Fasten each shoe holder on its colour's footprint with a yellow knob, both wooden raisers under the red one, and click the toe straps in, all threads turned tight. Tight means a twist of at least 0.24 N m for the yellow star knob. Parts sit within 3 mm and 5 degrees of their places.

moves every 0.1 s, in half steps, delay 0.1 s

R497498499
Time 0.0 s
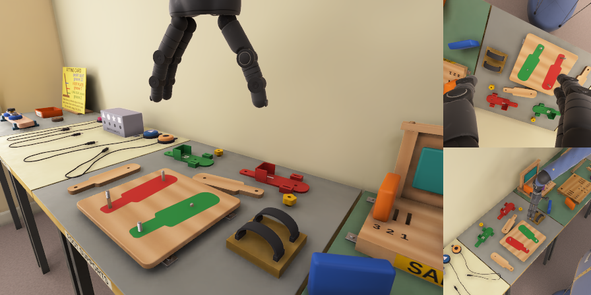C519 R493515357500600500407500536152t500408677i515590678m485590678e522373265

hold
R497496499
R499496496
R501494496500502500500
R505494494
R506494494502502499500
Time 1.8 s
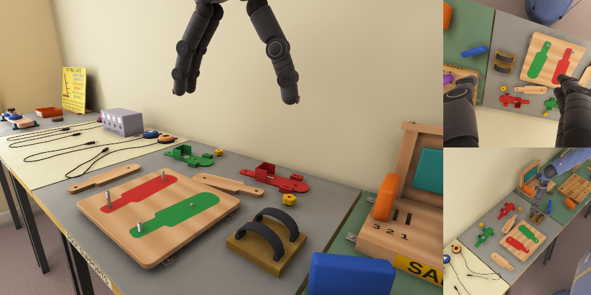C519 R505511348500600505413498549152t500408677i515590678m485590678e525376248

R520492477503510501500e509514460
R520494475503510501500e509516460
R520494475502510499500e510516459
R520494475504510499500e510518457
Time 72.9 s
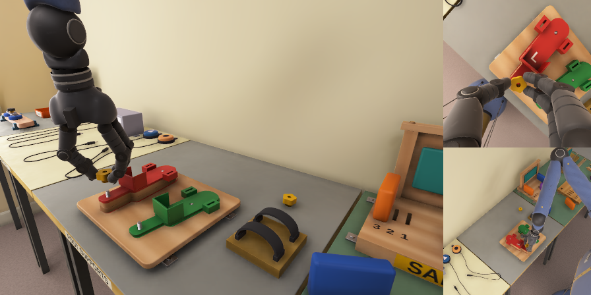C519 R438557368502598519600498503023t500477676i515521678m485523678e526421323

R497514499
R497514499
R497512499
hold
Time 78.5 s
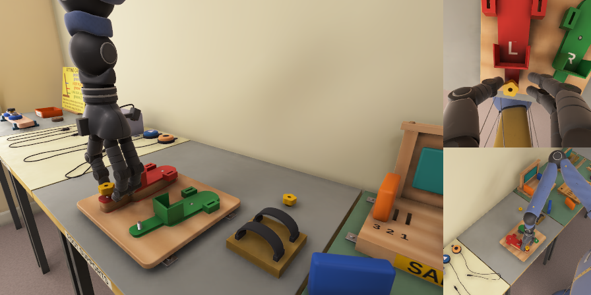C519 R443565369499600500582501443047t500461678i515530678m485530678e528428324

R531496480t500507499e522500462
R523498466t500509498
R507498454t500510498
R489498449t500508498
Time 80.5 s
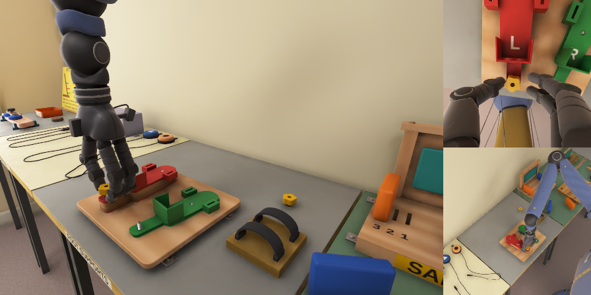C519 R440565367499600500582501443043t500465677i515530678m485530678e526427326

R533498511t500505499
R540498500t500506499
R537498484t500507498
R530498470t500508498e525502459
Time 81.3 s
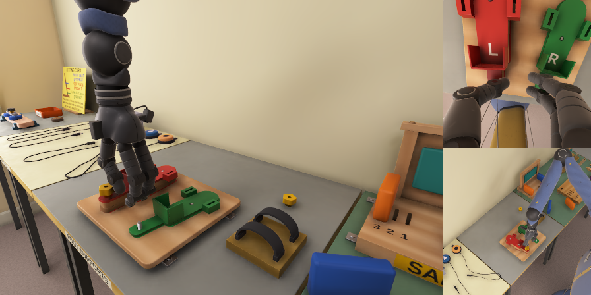C519 R450565361499600501581501442033t500475675i515530678m485530678e533428315

R461500483t500495501
R456500499t500493502
R458500513t500491503e473498542
R465500530t500487503
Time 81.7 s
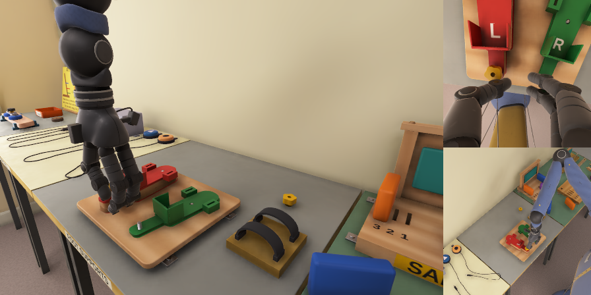C519 R444565358499600501582501442030t500478674i515530678m485530678e531428319

R479498542t500486504
R497498551t500485503
R517500547
R527500534
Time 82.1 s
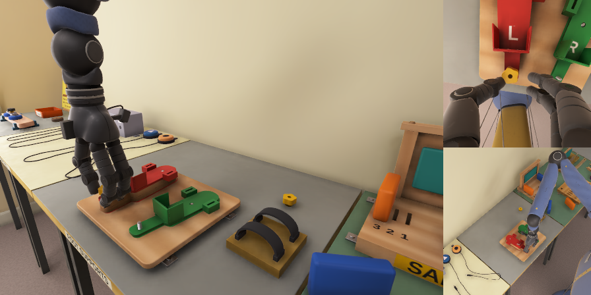C519 R439565364499600500582501443044t500464677i515530678m485530678e526428326

R534496517t500502500
R539494505t500505499e522498464
R541496490t500506499e524498457
R535496472t500506499
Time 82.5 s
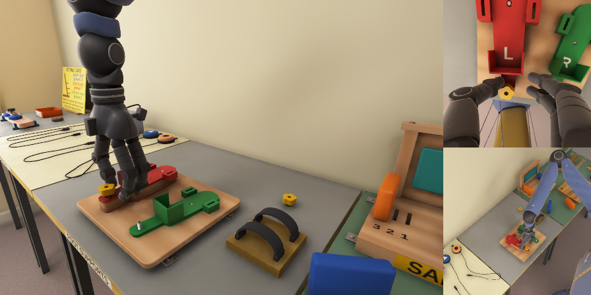C519 R447565369499600500582501443045t500463678i515530678m485530678e529428322

R522498456
R504498446
R482498449t500501500
R462496459
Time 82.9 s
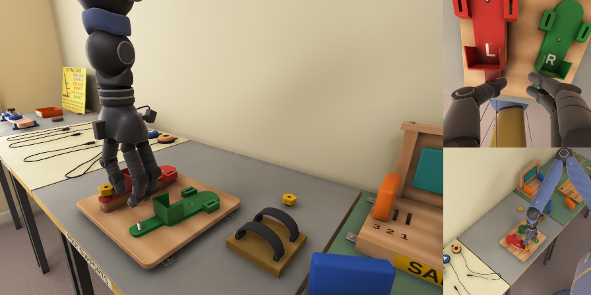C519 R452565362499600501582501442039t500469677i515530678m485530678e534428313

R449496476t500499500e481496533
R442498495t500499500
R445498517
R454498535
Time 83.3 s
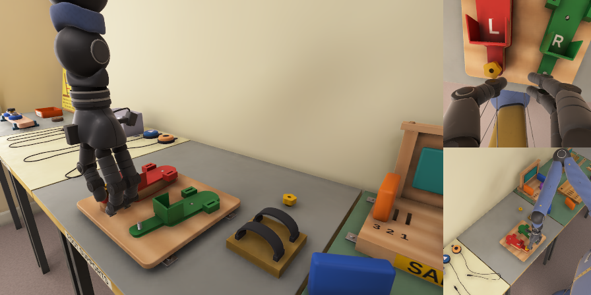C519 R442565357500600501582501443040t500468677i515530678m485530678e528427323

R472496546
R492496555e484500522
R503496543e492500509
R503496522e501500497
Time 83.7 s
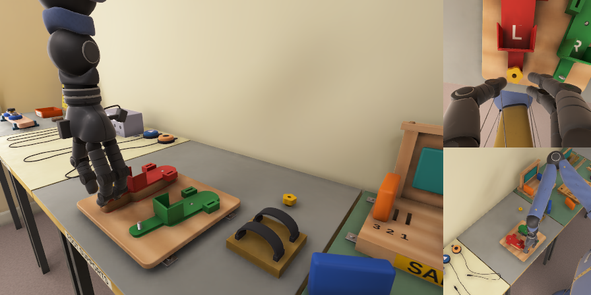C519 R437565365500600500582500443040t500468677i515530678m485530678e524427328

hold
hold
R497498499
hold
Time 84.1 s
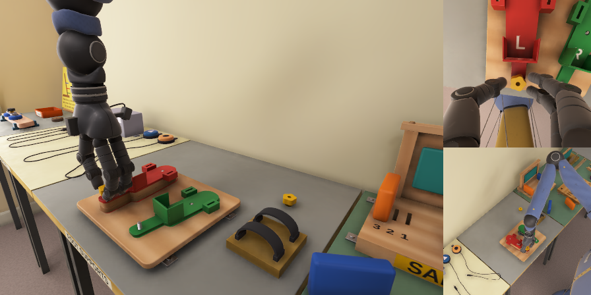C519 R438564368499600500582501443040t500468677i515530678m485530678e524427329

hold
R497500499
hold
R497500499
hold
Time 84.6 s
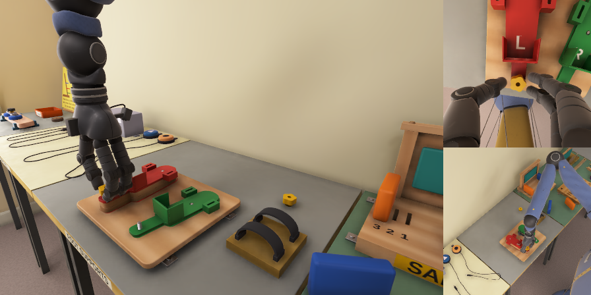C519 R438565368499600500582501443040t500468677i515530678m485530678e524427329

hold
R497496499500498500500t500504500i500496500m500496500
R497496499500496500500t500505500
Rt500505500i500496500m500496500
R497498499500498500500t500505500i500496500m500496500
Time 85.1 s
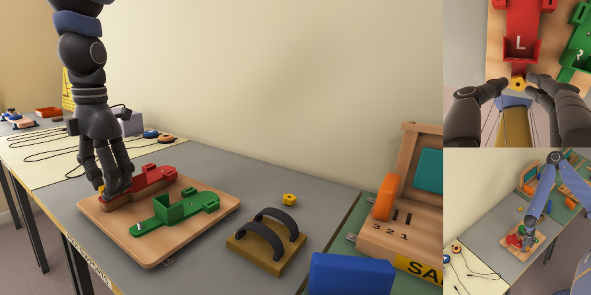C519 R438565368499600500583501444033t500472677i515527678m485527678e524427329

Rt500505500i500496500m500496500
Rt500505500i500496500m500496500
R499498498499504498500t500499500i500496500m500496500
R499498498499510498500i500501500m500496500
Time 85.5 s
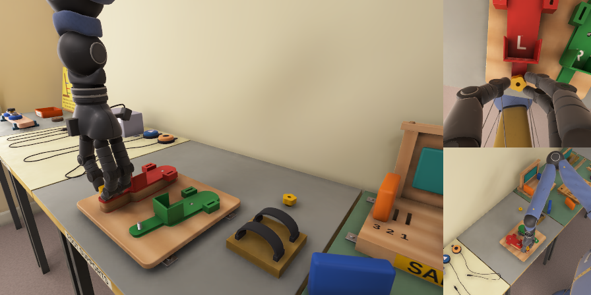C519 R438565368499600500583501444026t500475677i515523678m485523678e524427329

R497498499500528500500t500513496i500493498m500493498
R498498501500546500500t500526490i500485494m500486494
R498498501500562500500t500527488i500482493m500484493e505508496
R500496500500572500500i500482493m500484494
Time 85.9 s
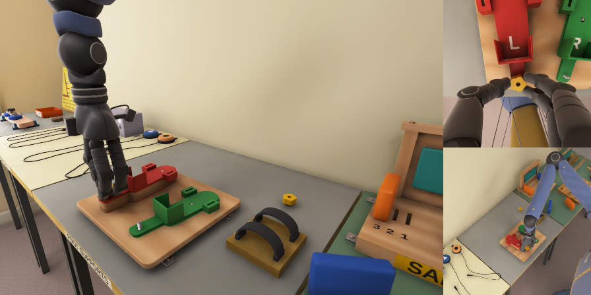C519 R438565368499600500567501426021t500477676i515521677m485520677e524428329

R499496498500576500500t500527487i500480492m500482493
R499496498500576500500t500530486i500477491m500479492e505510494
R499496498500578500500
R499496498500578500500i500478491
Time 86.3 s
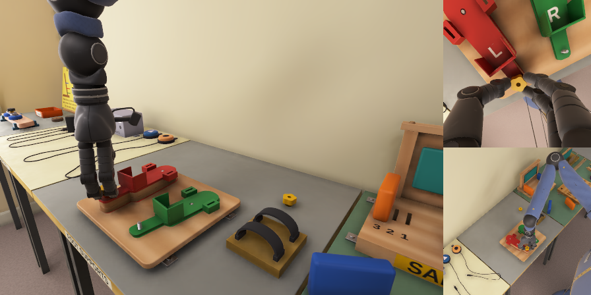C519 R438565369499600500519500402020t500478676i515521677m485520677e525429328

R499496498500576500500
R499496498499572498500e505506496
R497496499499546498500
R497496499500518500500
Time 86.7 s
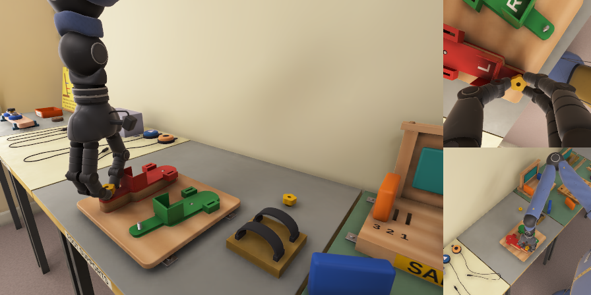C519 R438565369500600501466501406020t500478676i515521677m485520677e525431329

hold
hold
hold
R499496498496542501500
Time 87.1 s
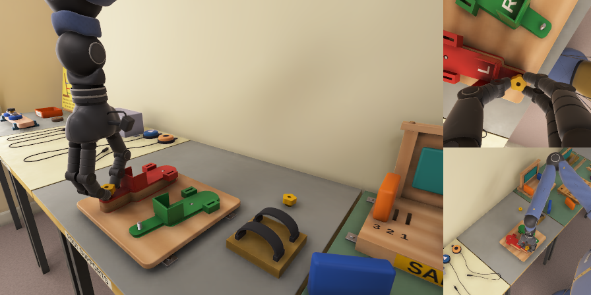C519 R438565369500600502466502406020t500478676i515521677m485520677e526431328

R499496498497582503500e508514491
R499498498497600503500
R500498500497600505500e511516488
R500498500495570506500
